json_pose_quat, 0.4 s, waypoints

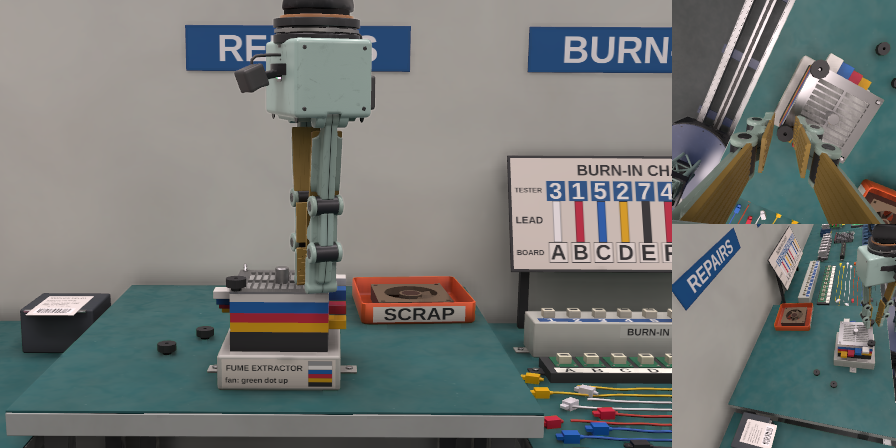R 644 -284 137, 1 -1 -100, 34 -94 1, 27. Base. Camera 613 602 334, 1 -99 -17, -100 -1 0
{"arm": {"position": [0.644, -0.284, 0.137], "rotation": [0.003, 0.985, 0.172, 0.002], "gripper": 0.027}, "base": [0.000, 0.000, 0.000]}

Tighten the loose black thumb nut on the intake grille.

{"arm": {"position": [0.626, -0.296, 0.137], "rotation": [0.000, 0.985, 0.170, 0.001]}}
